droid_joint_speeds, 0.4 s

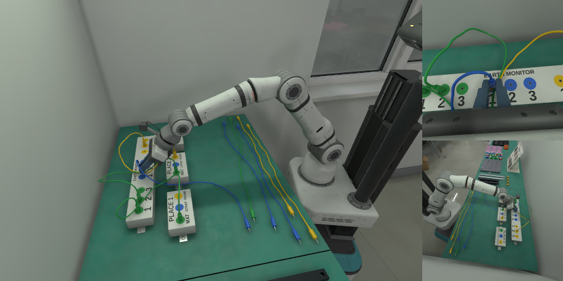R joints -21 34 74 -7 30 9, 780 258 883, 64 18 -75, 28 -96 1, 12. Torso joints 247. Base. Camera 471 822 1424, 9 -81 -59, -99 -10 -1

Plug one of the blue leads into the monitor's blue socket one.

[-0.01, 0.00, 0.00, -0.02, 0.00, 0.03, 1.00, 0.000, 0.000, 0.000, 0.000]
